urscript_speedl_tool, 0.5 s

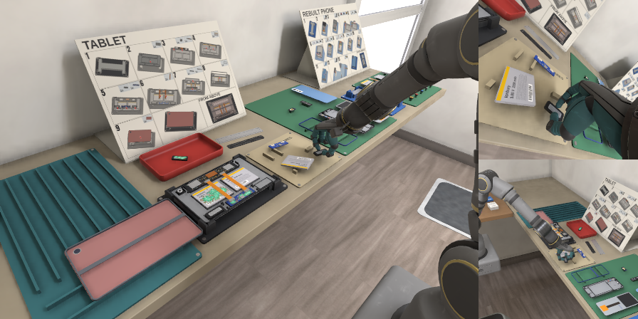R 231 433 671, 0 100 0, -41 0 91, 5, tips 15 26 91, 16 50 92, 6 38 53. Base. Camera 1303, 2 57 82, 100 -4 0

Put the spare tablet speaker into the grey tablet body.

speedl(in_tool([0.100, -0.029, -0.042, 0.00, 0.00, -0.18]), a=5)
rq_move(255)
set_thumb([0.000, 0.000, 0.000])
set_index([0.000, 0.000, 0.000])
set_middle([0.000, 0.000, 0.000])
set_base([0.000, 0.000, 0.000])
